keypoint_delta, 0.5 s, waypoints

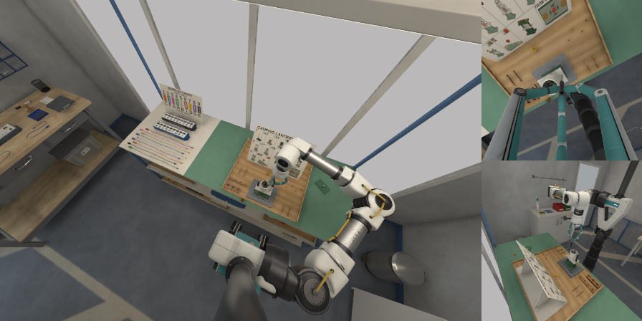R 190 869 330, 0 100 0, 9 0 -100, 8, tips 0 -10 199, 9 6 199, -9 5 199. Base. Camera 1135, 0 88 48, 100 0 0

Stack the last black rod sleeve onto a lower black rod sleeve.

R502517499501500493500500509t500507497i491494496m510495496 B500500500
